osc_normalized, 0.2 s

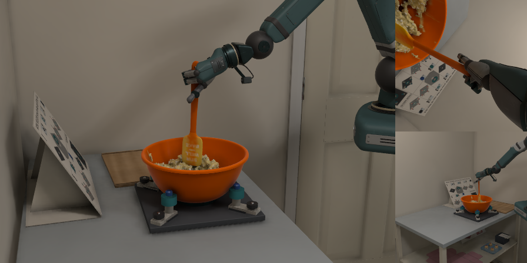R 599 349 343, 95 -5 -30, 2 99 -12, 0, tips 65 96 79, 23 46 57, 5 45 53. Base. Camera 29 1611 606, 36 -89 -28, -93 -38 0

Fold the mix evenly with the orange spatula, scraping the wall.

[0.000, 0.000, 0.000, 0.000, 0.000, 0.000, 1.00, 0.000, 0.000, 0.000, 0.000, 0.000, 0.000, 0.000, 0.000, 0.000, 0.000, 0.000, 0.000]
